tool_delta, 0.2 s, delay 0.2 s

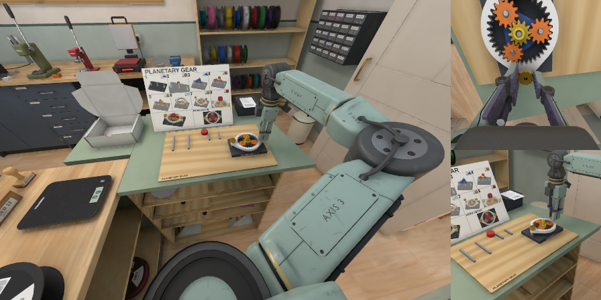R 163 415 517, 0 100 0, -3 0 100, 24. Camera 491, 0 70 71, 100 0 0

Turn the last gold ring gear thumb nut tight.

R500500500500500596494
